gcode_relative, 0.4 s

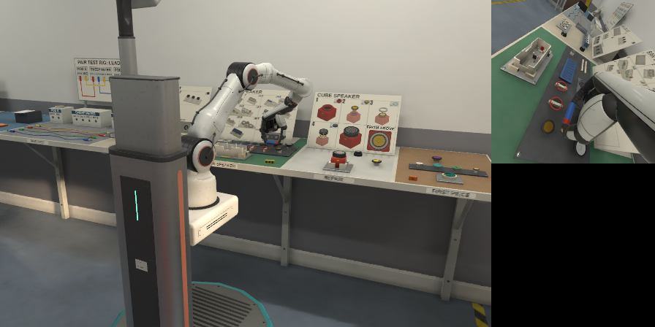R 694 -15 54, 0 -1 -100, 7 100 -1, 37, tips 22 26 176, 21 107 178, 9 62 93, -14 58 82, -30 58 75. Base. Camera -1016 -778 493, 84 45 -29, 47 -88 0

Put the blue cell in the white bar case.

G91 G1 X-30.4 Y27.0 Z31.0 A-2.9 B0.4 C-27.9 S22.5
M100 (middle) 0.0 0.5 -1.5
M100 (ring) -0.5 0.9 -0.9
M100 (little) -0.3 0.6 -1.0
